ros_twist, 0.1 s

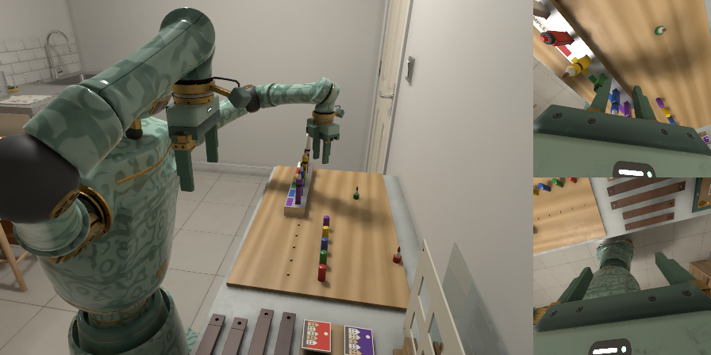R 378 -164 341, 0 0 -100, 0 -100 0, 110. L 566 371 160, 0 -1 -100, 65 -76 1, 38. Base. Camera 602 -685 590, -18 88 -43, 98 20 -1

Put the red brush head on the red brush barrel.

right_twist: {linear: {x: 0.000, y: 0.000, z: 0.000}, angular: {x: 0.00, y: 0.00, z: 0.00}}
right_gripper: {position: 0.110}
left_twist: {linear: {x: 0.034, y: -0.044, z: -0.033}, angular: {x: 0.01, y: 0.03, z: 0.66}}
left_gripper: {position: 0.038}
cmd_vel: {linear: {x: 0.000, y: 0.000}, angular: {z: 0.00}}
